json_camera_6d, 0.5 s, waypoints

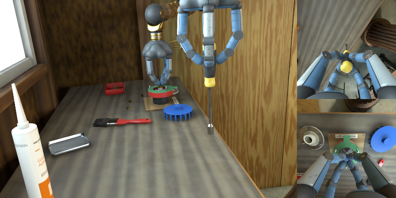R 49 -80 1247, 8 94 32, -65 29 -70, 11, tips 0 -16 178, 15 0 178, 0 15 178, -15 0 179. L 141 -96 657, 8 94 32, 21 -33 92, 26, tips 0 23 177, 22 0 178, 0 -23 178, -21 0 177. Base. Camera 1383, -9 -94 -32
{"right": {"position": [0.049, -0.080, 1.247], "rotation": [0.757, 0.147, -0.636, -0.648, 0.293, -0.703], "gripper": 0.011, "thumb": [0.000, -0.016, 0.178], "index": [0.015, 0.000, 0.178], "middle": [0.000, 0.015, 0.178], "ring": [-0.015, 0.000, 0.179]}, "left": {"position": [0.141, -0.096, 0.657], "rotation": [-0.974, 0.007, 0.226, 0.211, -0.334, 0.919], "gripper": 0.026, "thumb": [0.000, 0.023, 0.177], "index": [0.022, 0.000, 0.178], "middle": [0.000, -0.023, 0.178], "ring": [-0.021, 0.000, 0.177]}, "base": [0.000, 0.000, 0.000]}

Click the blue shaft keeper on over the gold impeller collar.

{"right": {"position": [0.049, -0.076, 1.248], "rotation": [0.757, 0.147, -0.637, -0.648, 0.293, -0.703], "gripper": 0.000, "thumb": [0.000, -0.007, 0.173], "index": [0.002, -0.001, 0.171], "middle": [0.000, 0.003, 0.171], "ring": [-0.001, 0.000, 0.171]}, "left": {"position": [0.141, -0.097, 0.657], "rotation": [-0.974, 0.007, 0.226, 0.211, -0.334, 0.919], "gripper": 0.012, "thumb": [0.001, 0.007, 0.168], "index": [0.004, -0.003, 0.169], "middle": [0.002, 0.000, 0.164], "ring": [-0.006, 0.001, 0.169]}, "base": [0.000, 0.000, 0.000]}
